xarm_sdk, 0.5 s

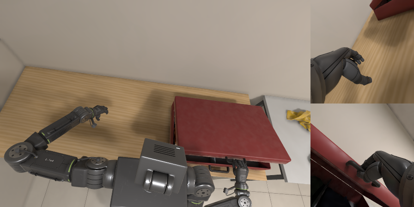R 202 -490 1046, 86 0 -51, 51 1 86, 0, tips 13 32 103, 17 39 104, 4 36 102, -10 39 100, -23 45 91. L 419 313 957, 0 0 -100, -82 57 0, 50, tips 12 -8 105, 18 -70 105, 3 -70 105, -11 -71 102, -23 -73 92. Base. Camera 38 62 1965, 45 -7 -89, 7 -99 12
right.set_servo_cartesian([201.6, -490.4, 1046.5, 120.5, 0.7, 90.3])
right.set_gripper_position(0)
right.move_thumb(13.5, 32.5, 103.1)
right.move_index(16.9, 39.4, 104.1)
right.move_middle(3.8, 35.8, 102.1)
right.move_ring(-10.2, 39.3, 100.1)
right.move_little(-23.0, 44.7, 91.5)
left.set_servo_cartesian([419.0, 313.1, 956.9, 180.0, -0.1, -124.8])
left.set_gripper_position(528)
left.move_thumb(12.2, -7.6, 104.9)
left.move_index(17.9, -70.2, 105.4)
left.move_middle(3.3, -70.3, 105.1)
left.move_ring(-10.7, -70.7, 102.3)
left.move_little(-23.3, -72.6, 91.7)
base.move(0.0, 0.0, 0.0)

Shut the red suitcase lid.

right.set_servo_cartesian([182.3, -491.1, 983.8, 119.7, 0.1, 90.4])
right.move_thumb(16.5, 60.5, 89.1)
right.move_index(15.1, 22.9, 95.4)
right.move_middle(3.8, 32.8, 100.1)
right.move_ring(-10.1, 39.2, 99.9)
right.move_little(-21.3, 40.5, 89.8)
left.set_servo_cartesian([418.6, 313.1, 957.4, 179.9, 0.0, -124.8])
left.set_gripper_position(527)
left.move_thumb(12.2, -7.7, 104.9)
left.move_index(17.8, -70.4, 105.4)
left.move_middle(3.4, -70.5, 105.1)
left.move_ring(-10.7, -70.8, 102.3)
left.move_little(-23.2, -72.0, 91.7)
base.move(-0.1, 0.1, 0.0)
